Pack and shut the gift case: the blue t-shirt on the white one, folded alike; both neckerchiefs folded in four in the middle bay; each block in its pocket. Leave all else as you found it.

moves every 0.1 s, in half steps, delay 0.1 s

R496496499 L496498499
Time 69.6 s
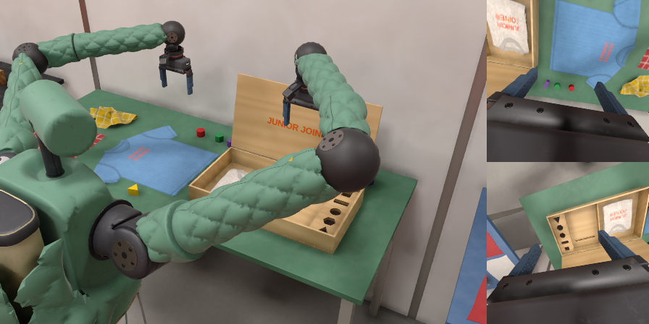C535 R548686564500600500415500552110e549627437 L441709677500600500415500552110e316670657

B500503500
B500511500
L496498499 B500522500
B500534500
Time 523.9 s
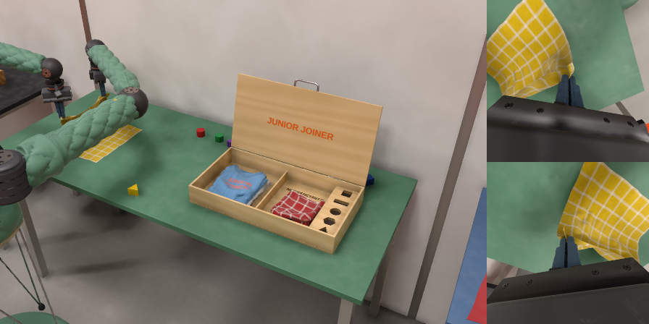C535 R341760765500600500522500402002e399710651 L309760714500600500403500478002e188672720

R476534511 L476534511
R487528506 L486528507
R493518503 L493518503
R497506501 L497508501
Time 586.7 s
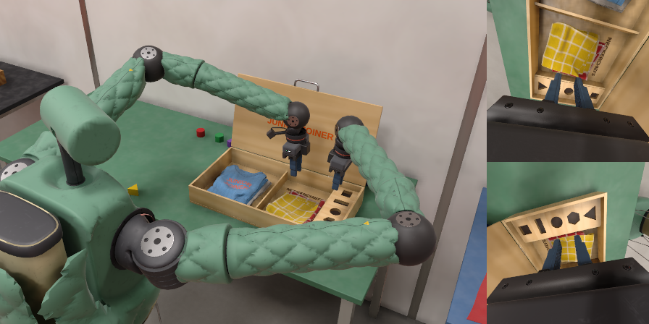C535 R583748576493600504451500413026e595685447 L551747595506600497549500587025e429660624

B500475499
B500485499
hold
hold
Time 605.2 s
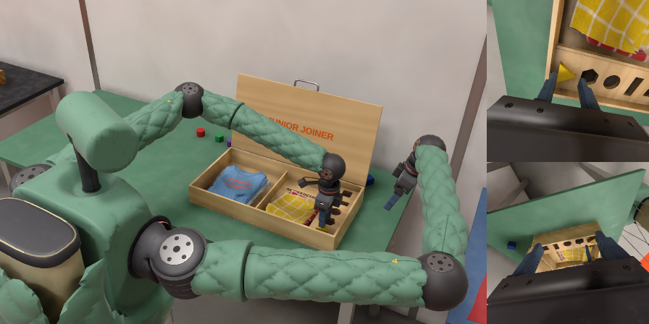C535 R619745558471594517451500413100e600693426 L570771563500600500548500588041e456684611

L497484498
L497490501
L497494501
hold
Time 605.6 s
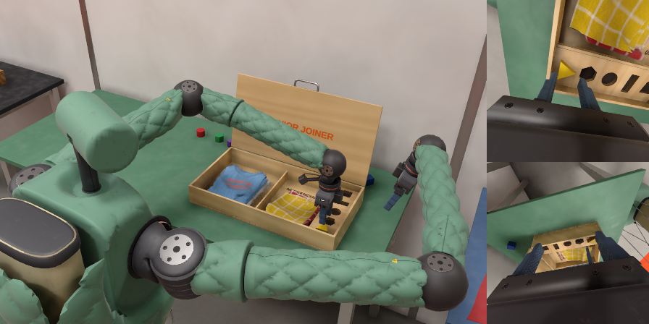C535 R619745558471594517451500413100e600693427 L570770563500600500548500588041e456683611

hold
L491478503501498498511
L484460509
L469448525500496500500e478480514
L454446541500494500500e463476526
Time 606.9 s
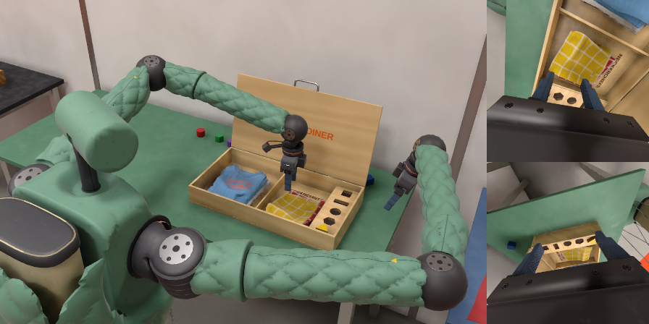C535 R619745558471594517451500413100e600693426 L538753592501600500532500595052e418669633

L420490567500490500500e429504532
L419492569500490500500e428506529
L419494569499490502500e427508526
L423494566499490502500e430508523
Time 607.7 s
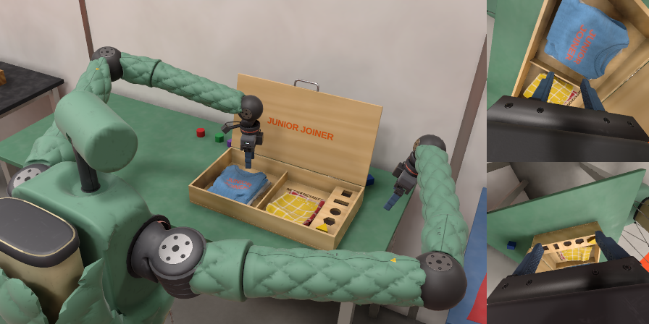C535 R619745558471594517451500413100e600694426 L505751621500600500517500599052e380668643

L423494569500492500500
L422494571500490500500
L424494572500488500500e436514506
L426494571500488500500e438510502
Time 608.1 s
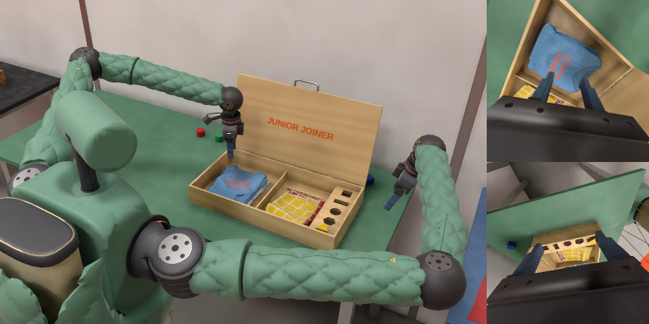C535 R619745558471594517451500413100e600694426 L486750638501600500508500600052e361669645

L426494571502488501500e444512501
L429496575502488501500e447516501
L433496580500486500500e452516500
L439498582500482500500e460516500
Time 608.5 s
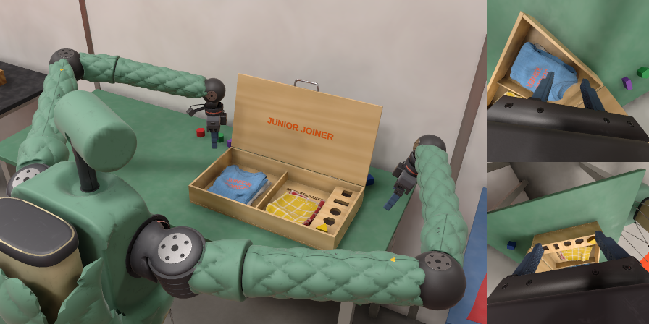C535 R619745558471594517451500413100e600694426 L472750655500600500499500600052e346671644

L446498589500482500500e473516501
L454500594500482500500e486518503
L461504594500484500500e499518504
L468506596502484501500
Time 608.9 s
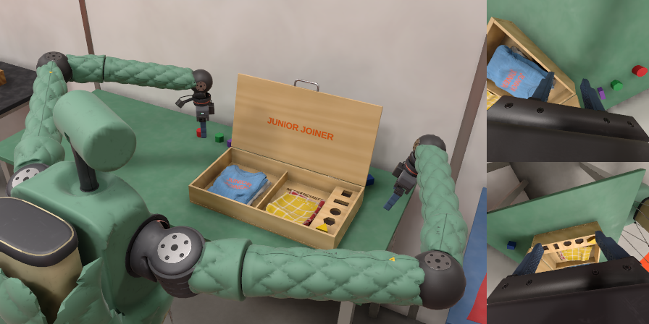C535 R619745558471594517451500413100e600694426 L462751674500600499486501599052e339674644

L475508599502482501500
L484514600500480500500
L495518598500480500500e552522513
L507520598503478499500e568520514
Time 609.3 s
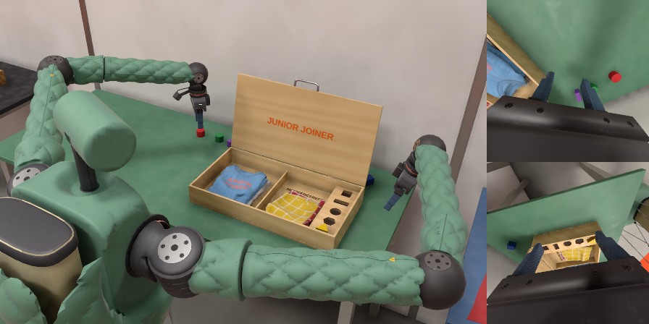C535 R619745558471594517451500413100e600694426 L458753694500600499474501596052e343678645

L527526590503480499500e585528516
L544532582503482499500e602540517
L554542574502484501500e614546513
L553552569500486500500e619550509
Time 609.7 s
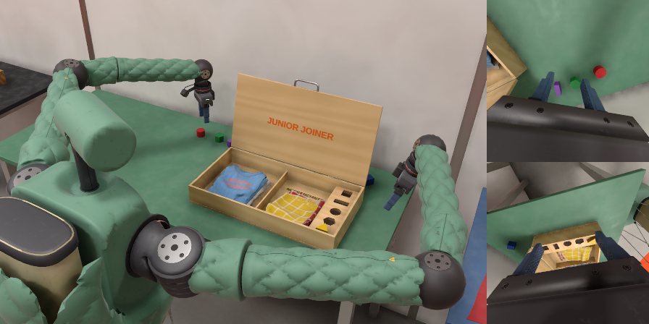C535 R619745558471594517451500413100e600694426 L465760713500600500460500592052e360684648

L547552555501488498500
L542546542503488499500
L533536527503492499500
L524524514503494499500
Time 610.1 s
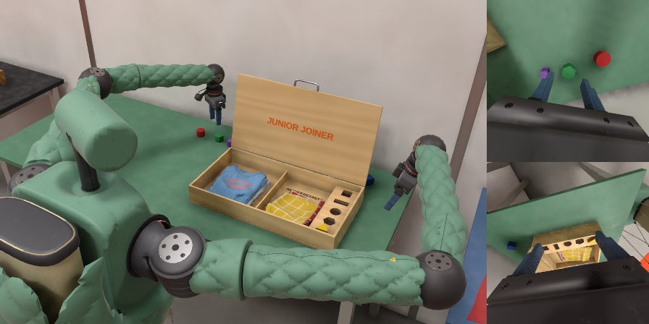C535 R619745558471594517451500413100e599694426 L475772725500600499451500587052e375692649

L513512506
hold
hold
hold
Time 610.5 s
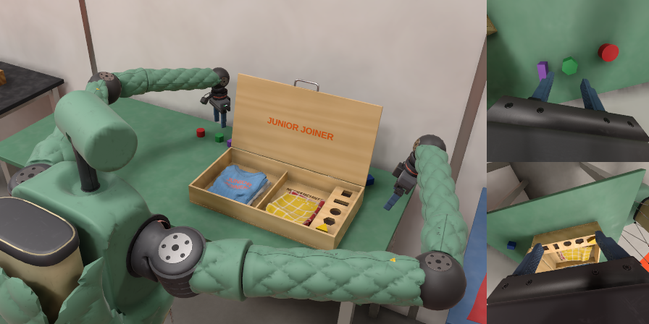C535 R619745558471594517451500413100e599694426 L477774726500600500450500587052e378693649

hold
hold
L494508498500498500496
L490520501498496499500
L487534501498494499500e524530499
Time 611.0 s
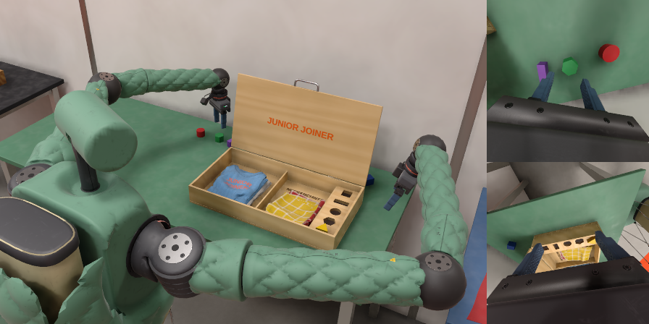C535 R619745558471594517451500413100e599694426 L477776726500600500449500586047e378694649

L488546499500490500500e526530498
L491552499
L496550499
L497536498
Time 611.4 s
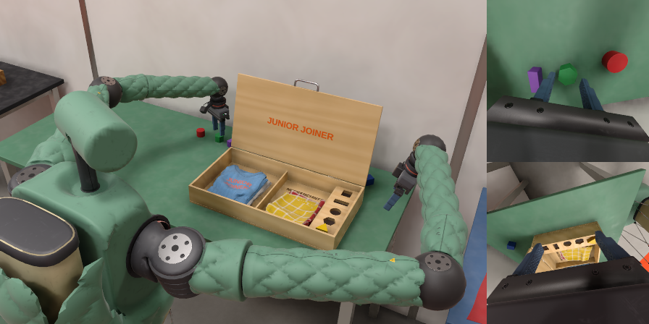C535 R619745558471594517451500413100e599694426 L475787727500600500445500584048e378699649

L497524498
hold
hold
hold
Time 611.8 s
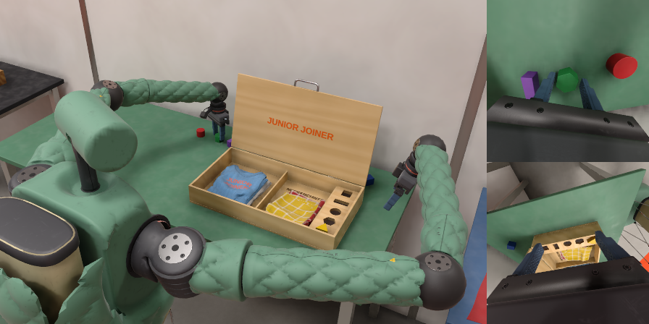C535 R619745558471594517451500413100e599694426 L475790726500600500445500584048e379701649

hold
L498498499501500498497
hold
hold
L497496498500500500497
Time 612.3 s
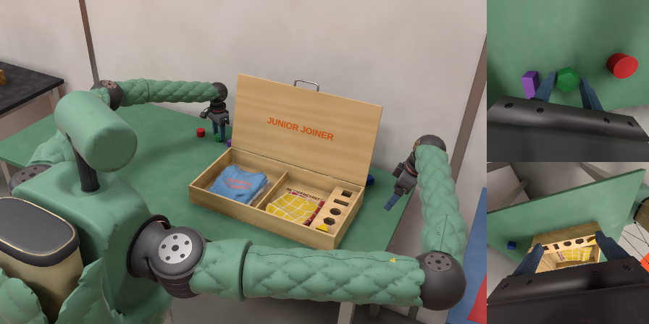C535 R619745558471594517451500413100e599694426 L475790726500600500445500584045e378701649

hold
L497496498500500500497
hold
L497498501500500500497
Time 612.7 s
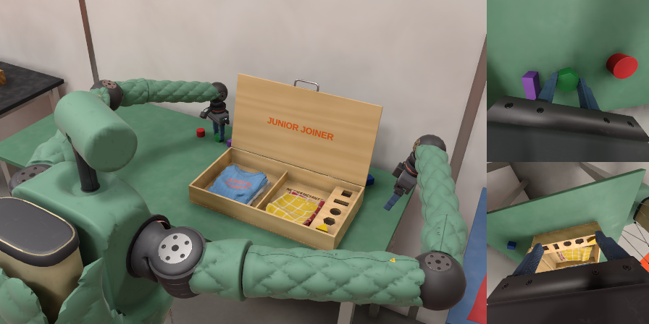C535 R619745558471594517451500413100e599694426 L475790726500600500445500584038e378701649

hold
L498498499500500500497
hold
L497498498500500500497
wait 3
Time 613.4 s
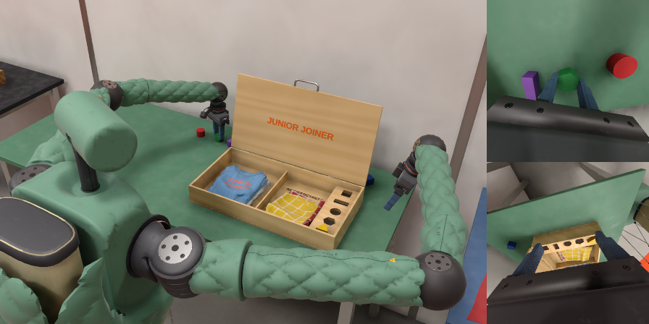C535 R619745558471594517451500413100e599694426 L475790726500600500445500584036e378701649

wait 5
L497478498
L497458498
L494432498e514480497
L488420492e505468496
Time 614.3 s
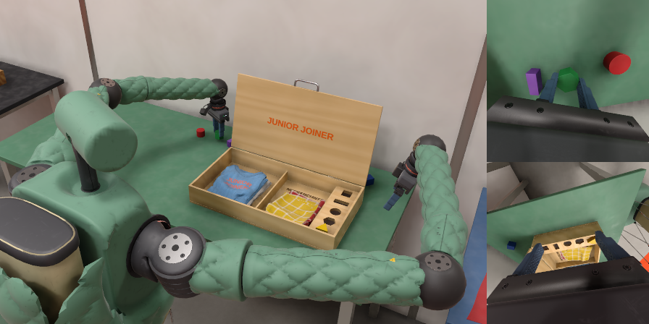C535 R619745558471594517451500413100e599694426 L475783726500600500445500584036e377697649

L477414477e485458497
L466418461500502500500
L458422448
L453434437498502499500
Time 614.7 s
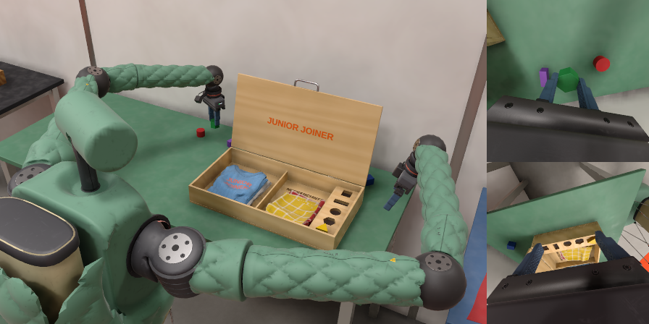C535 R619745558471594517451500413100e599694426 L469766719500600501446499584036e364686649

L448442430498502499500e437468494
L449452425e439468491
L457462416499502502500e448480492
L469474410e458484491
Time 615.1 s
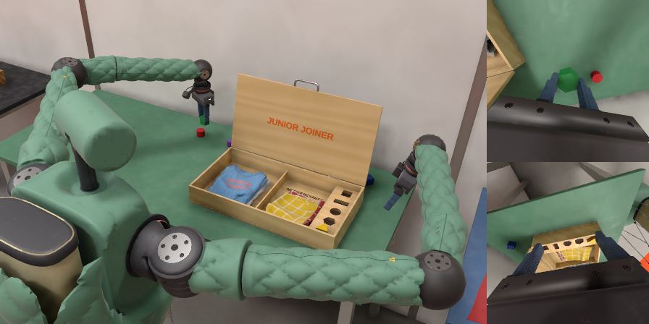C535 R619745558471594517451500413100e599694426 L459755700500600501447499585036e347678646

L484482405e471488493
L494486400e482492495
L507488399e497492498
L516488400e510490499
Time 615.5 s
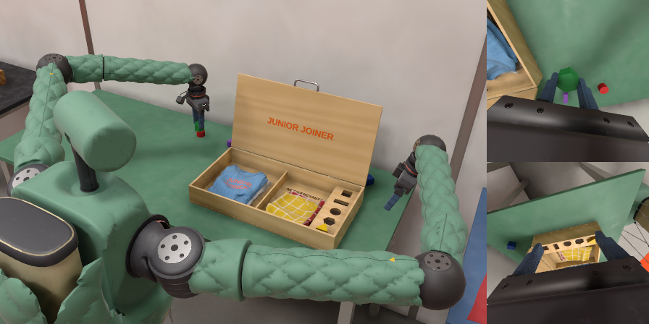C535 R619745558471594517451500413100e600694426 L459752682500600501447499585036e339674644

L525490404e523490501
L533494407e534492503
L542496411e547492505
L552496417e560492506
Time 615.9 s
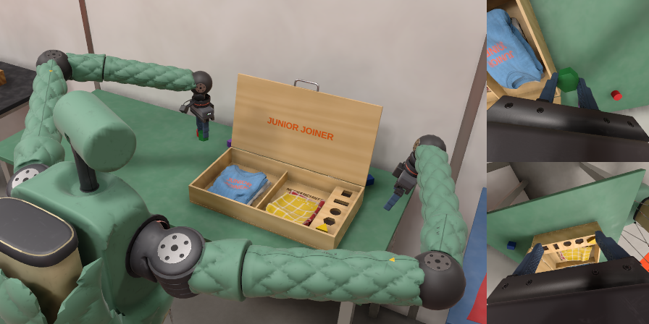C535 R619745558471594517451500413100e600694426 L468751660500600501447499585036e343670643

L560498424e572494507
L569498425e582494506
L571498432e586496504
L572500435e587500502
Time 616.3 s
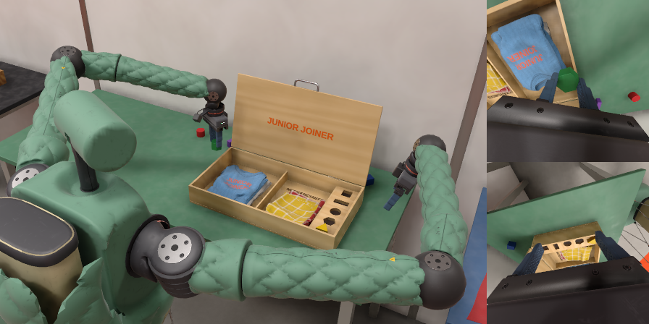C535 R619745558471594517451500413100e600694426 L483751645499600500447499585036e357667644

L573500433e594500500
L574500436e593502497
L574500436e594506495
L569500440e588508494
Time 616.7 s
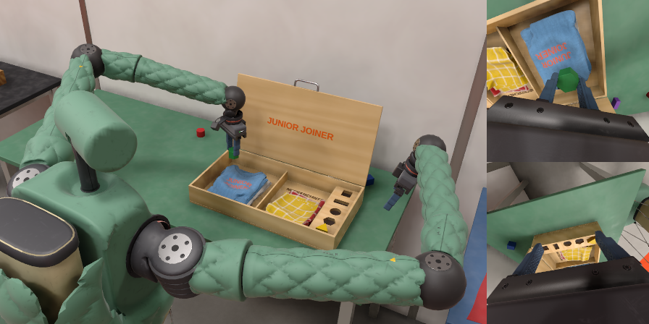C535 R619745558471594517451500413100e600694426 L500752631499600500447500585036e375666643

L543498461e564506494
Le530506498
hold
L494496501
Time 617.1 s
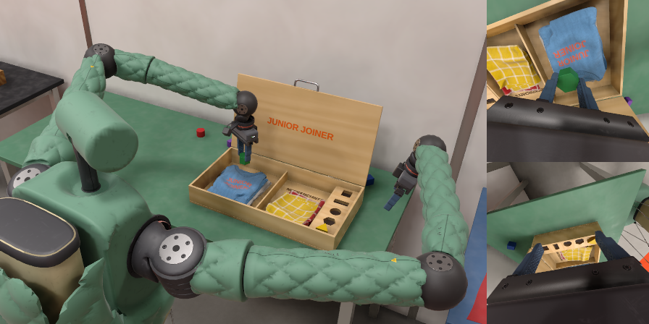C535 R619745558471594517451500413100e600693426 L503752628500600500447500585036e381665642

L503496495
L532498473
L561500452500502500500e581508486
L578500436e600506480
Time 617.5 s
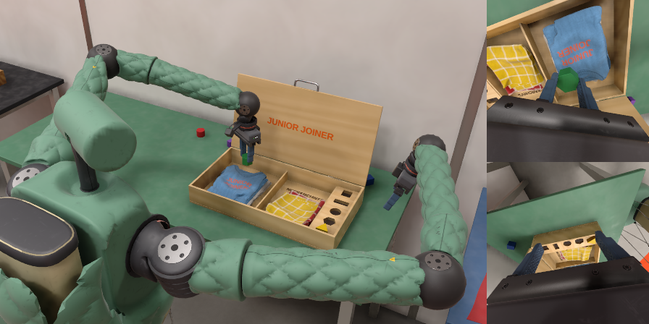C535 R619745558471594517451500413100e600694426 L513752621499600500448500585036e389665641

L576500435e596510477
L576500435e598514476
L574500439e597518473
L575500441e598516469
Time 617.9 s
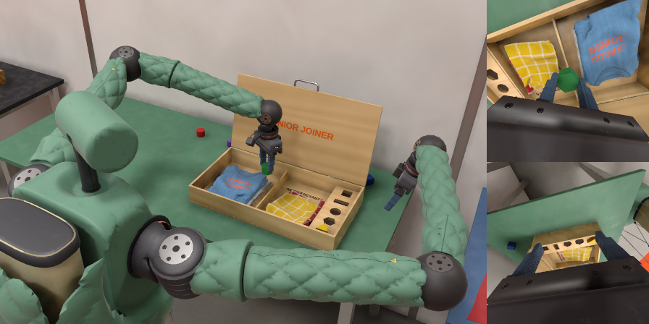C535 R619745558471594517451500413100e600693426 L528753609499600500448500585036e408665636

L575502441e595518465
L577500438e596520460
L577502438e595522458
L576502440e595524455
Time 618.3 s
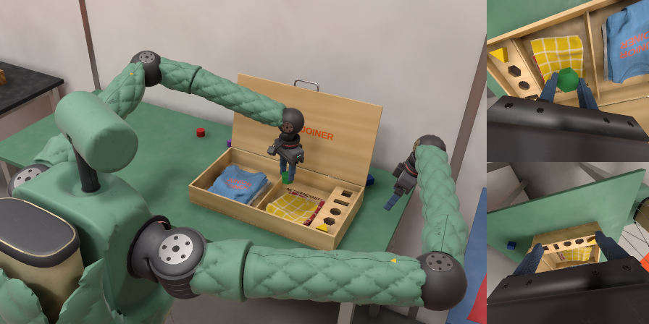C535 R619745558471594517451500413100e600694426 L548754595499600500448500585036e426667628

L577506441e594530452
L574512443e591534450
L574516443e591538445
L575522441e589542441
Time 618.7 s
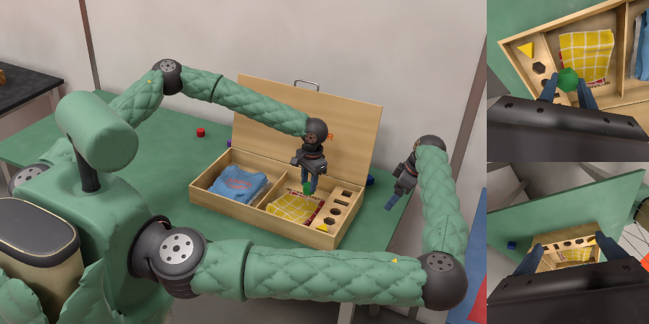C535 R619745558471594517451500413100e600693426 L562757584499600500448500585036e444671618

L570532445e584550443
L555544457e571552451
L538548472
L519544486
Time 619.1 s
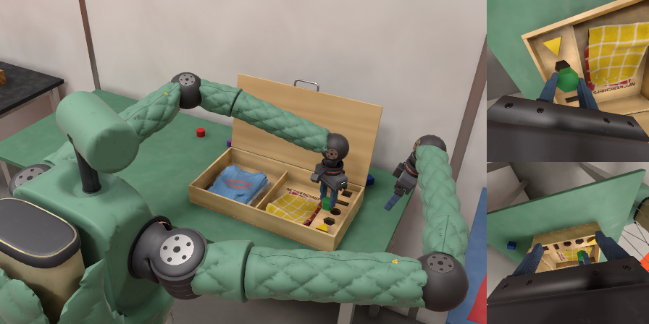C535 R619745558471594517451500413100e600693427 L576768575499600500448500585036e457678609

L506534494
L498522499
L497514498
L498514499501502498500
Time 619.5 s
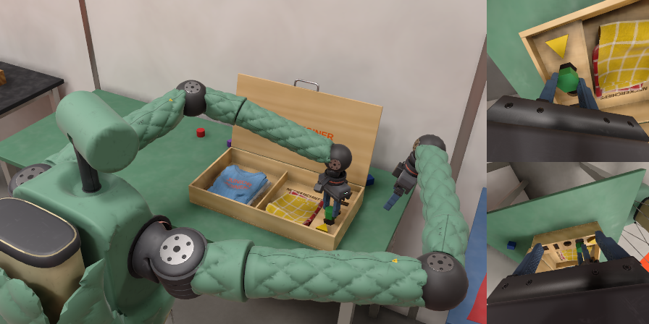C535 R619745558471594517451500413100e600693426 L576773574499600500448500585036e458682608

L498518499
L497516498
L496510499
hold
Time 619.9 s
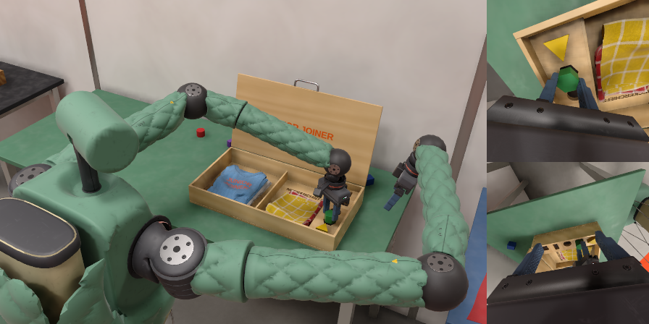C535 R619745558471594517451500413100e600693426 L576777574500600500449500586036e459685609

L497498501
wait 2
L497498498
hold
L496500499
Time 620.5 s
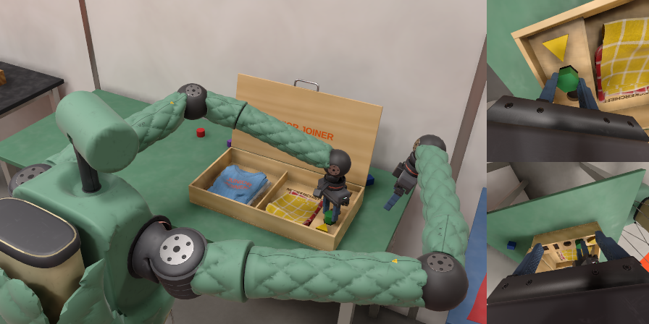C535 R619745558471594517451500413100e600693426 L577777574500600500449500586036e459685609

L496502499
L496502499e514518490
L497502501e515516488
L498500499e515516488
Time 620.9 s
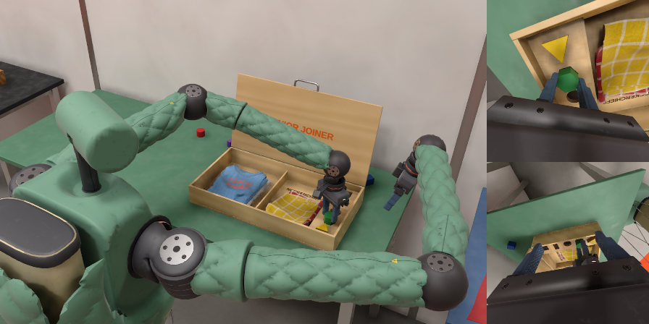C535 R619745558471594517451500413100e600693426 L576778574500600500449500586036e459685609

L498500499e511518491
Le514520490
hold
hold
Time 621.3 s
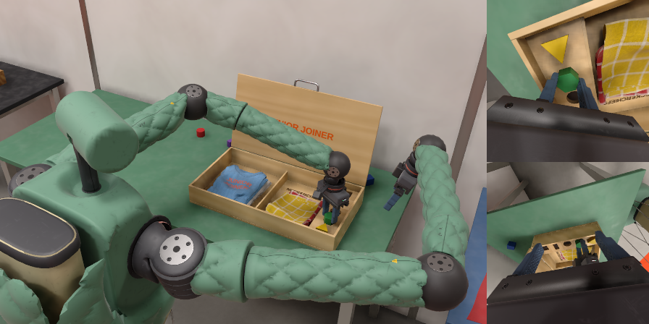C535 R619745558471594517451500413100e600693426 L576779574500600500449500586036e459685608

hold
L497498501
L497500501
L497502501
L498504499
L498504499
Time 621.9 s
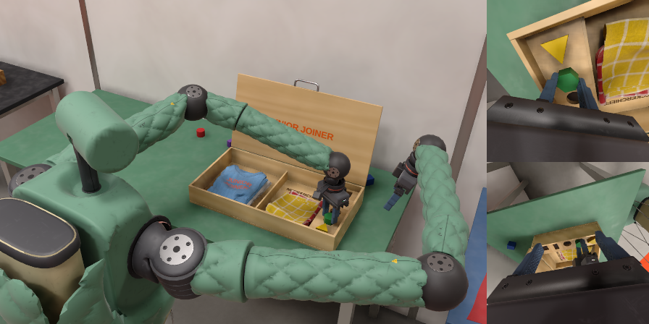C535 R619745558471594517451500413100e600693426 L576779574500600500449500586036e459686608

hold
hold
L497498501500500500506
hold
hold
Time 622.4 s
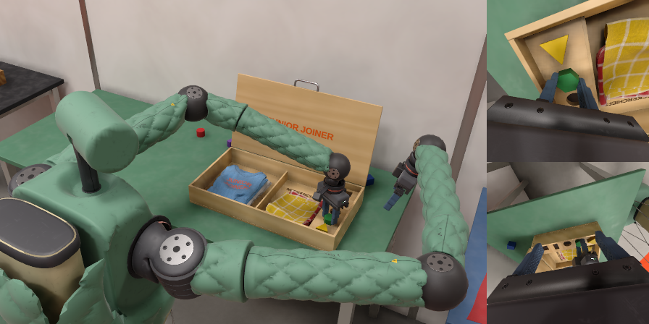C535 R619745558471594517451500413100e600693427 L576780574500600500449500586040e459687608

hold
L497496498
hold
hold
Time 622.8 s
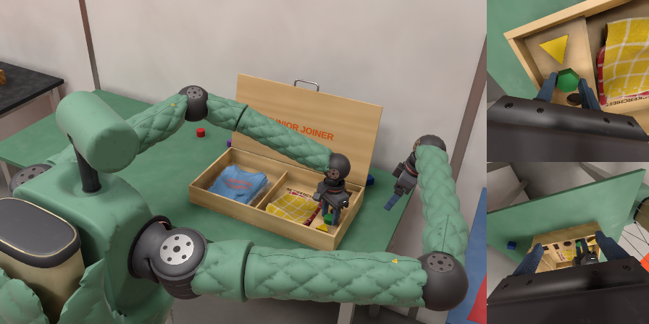C535 R619745558471594517451500413100e600693426 L576780574500600500449500586042e459687608

hold
L497490501
L497482501
L498472499
L497466498e509498489
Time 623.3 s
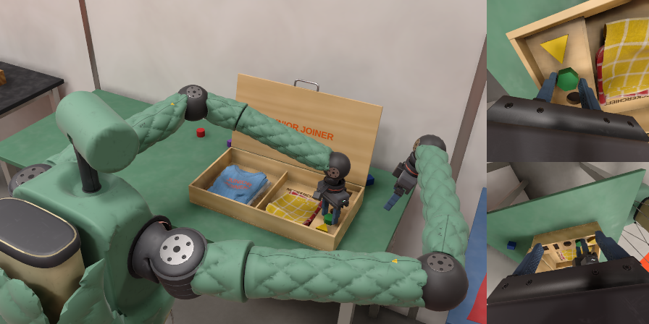C535 R619745558471594517451500413100e600693426 L576778574500600500449500586042e459685609

L496464499e509494489
L497464501
L497470501
L497480501
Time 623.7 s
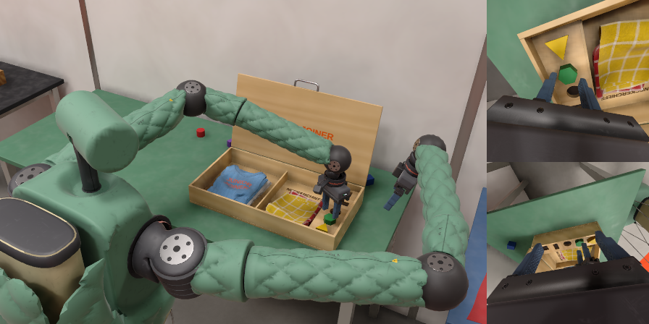C535 R619745558471594517451500413100e600693426 L576771574500600500449500586042e458681608

hold
hold
hold
L492478502500500500510
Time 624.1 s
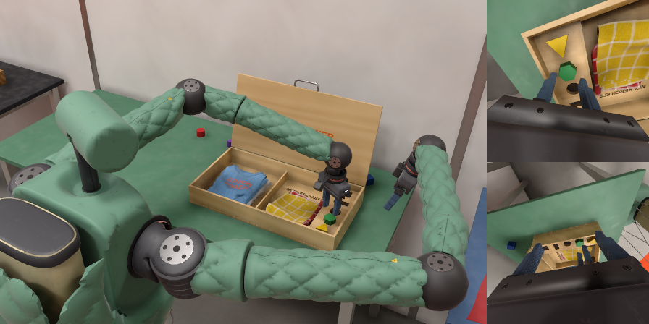C535 R619745558471594517451500413100e600693426 L576770574500600500449500586042e458681609

L484460506
L467448521e480480513
L449446533e465476525
L436448546e452478536
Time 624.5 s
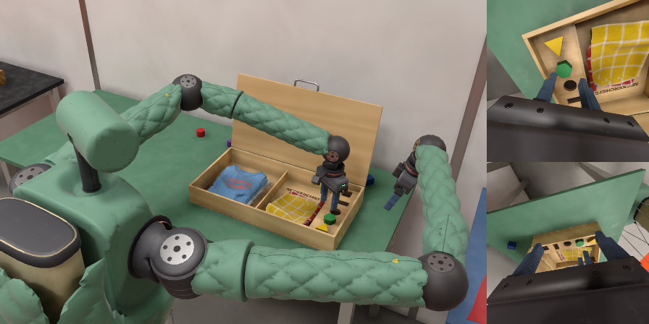C535 R619745558471594517451500413100e600693427 L570761579500600500449500586042e451674613

L426458554e444482542
L420470560e436488546
L417480560e434496545
L416484562e432498544
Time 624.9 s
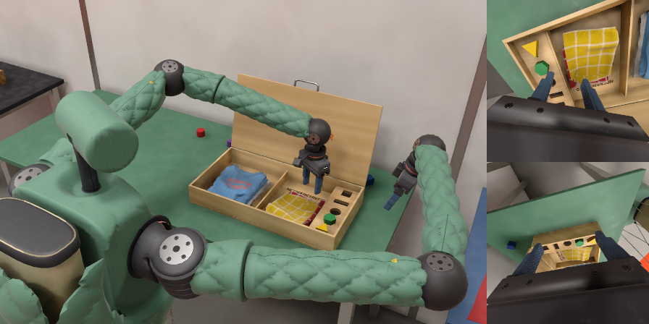C535 R619745558471594517451500413100e600693426 L556755589500600500449500586052e434668624

L418488559e435502541
L417490560e433506540
L417492560e431504536
L416492565e430504533
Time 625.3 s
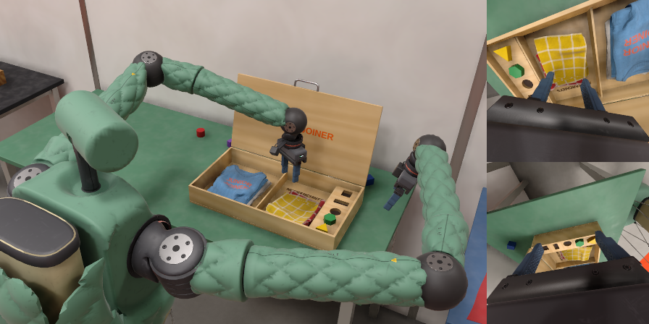C535 R619745558471594517451500413100e600693426 L539753602500600500449500586052e416666633

L418492563e430506530
L420492560e431510529
L418492563e427508526
L416492565e427508524
